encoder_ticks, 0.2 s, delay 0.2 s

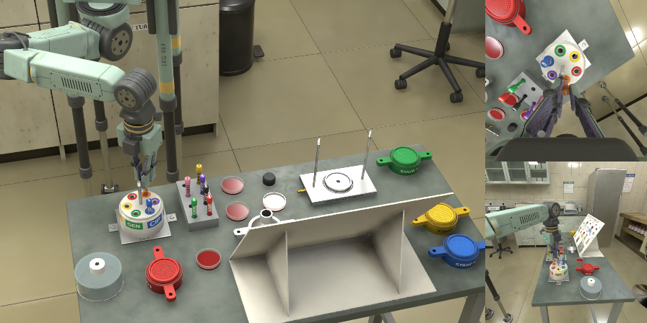R joints 34 110 -81 99 -68 96 -89, 688 161 126, -1 0 -100, -39 -92 0, 11. Torso joints 576. Camera 1940 405 1317, -74 -1 -67, -4 100 2
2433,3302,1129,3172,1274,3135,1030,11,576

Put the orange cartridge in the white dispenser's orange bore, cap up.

2434,3287,1113,3189,1257,3116,1037,9,576
